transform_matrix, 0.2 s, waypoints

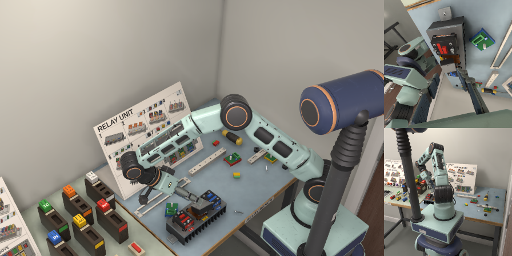R 326 278 131, -28 -64 -72, 91 5 -40, 53. Base. Camera -496 985 1382, 58 -49 -65, -62 -78 4
matrix: -0.296 0.914 -0.278 0.326 0.768 0.055 -0.638 0.278 -0.568 -0.402 -0.718 0.131; gripper: 0.053
base: 0.000 0.000 0.000

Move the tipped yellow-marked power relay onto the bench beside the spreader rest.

matrix: -0.289 0.923 -0.255 0.322 0.770 0.066 -0.635 0.270 -0.569 -0.380 -0.729 0.118
